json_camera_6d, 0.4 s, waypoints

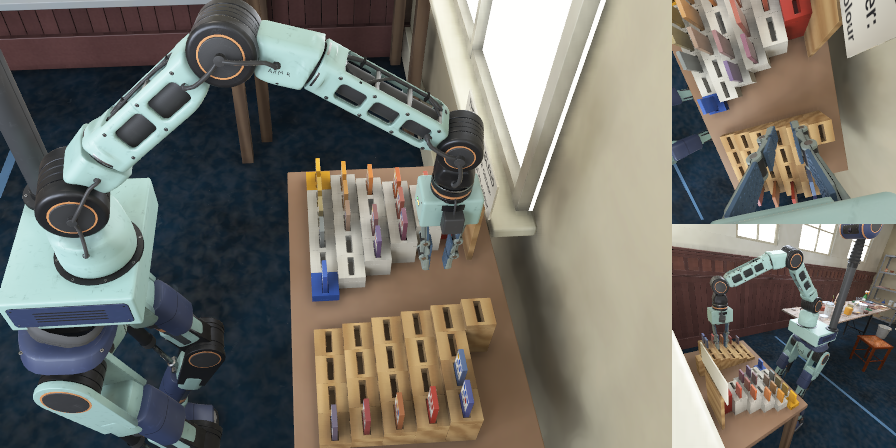R 176 58 1194, 0 63 78, 100 -5 5, 26. Base. Camera 1153, 0 -63 -78
{"arm": {"position": [0.176, 0.058, 1.194], "rotation": [-0.068, -0.777, 0.626, 0.998, -0.050, 0.046], "gripper": 0.026}, "base": [0.000, 0.000, 0.000]}

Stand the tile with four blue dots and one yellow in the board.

{"arm": {"position": [0.206, 0.180, 1.100], "rotation": [-0.067, -0.776, 0.628, 0.998, -0.050, 0.045], "gripper": 0.026}, "base": [0.000, 0.000, 0.000]}
